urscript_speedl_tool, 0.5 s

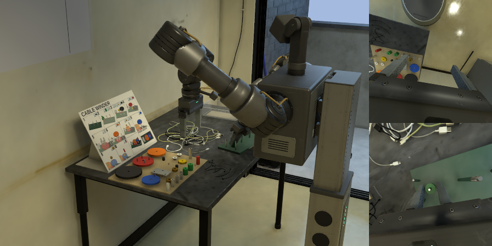R 252 881 2152, -32 91 28, 67 1 74, 31. L 25 601 1592, 0 100 0, -46 0 -89, 110. Base. Camera 925, 0 34 94, 100 0 0

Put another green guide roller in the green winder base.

speedl(in_tool([0.008, -0.002, -0.019, 0.00, 0.00, 0.00]), a=5) # right
rq_move(186) # right
speedl(in_tool([0.000, 0.000, 0.000, 0.00, 0.00, 0.00]), a=5) # left
rq_move(0) # left
set_base([0.000, 0.000, 0.000])
